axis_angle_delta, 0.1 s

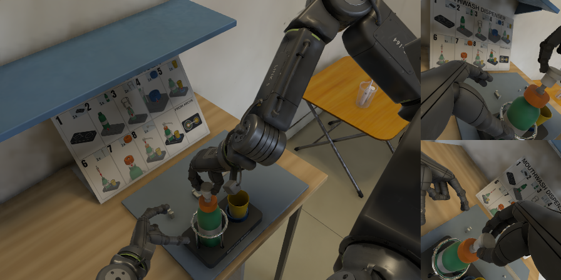R 411 92 230, 1 1 -100, 99 13 1, 21, tips 13 22 105, 21 54 106, 5 56 106, -8 36 47, -18 35 43. L 437 174 166, -27 -84 -48, -95 31 0, 78, tips 13 6 104, 20 -84 106, 5 -85 105, -9 -34 56, -18 -32 50. Base. Camera 121 422 800, 46 -55 -70, -78 -62 -3

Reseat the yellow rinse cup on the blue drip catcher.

right position: 0.0 -0.1 0.0; gripper: 0.7; thumb: 0.0 0.4 -0.1; index: -0.1 -0.2 -0.1; middle: 0.0 -0.3 -0.1; ring: 0.0 -0.1 0.1; little: 0.0 0.0 0.0
left position: 0.0 0.0 0.0; gripper: 7.8; thumb: 0.0 0.0 0.0; index: 0.0 -0.1 0.0; middle: 0.0 0.0 0.0; ring: 0.0 0.0 -0.1; little: 0.0 0.0 0.0
base: 0.0 0.0 0.0
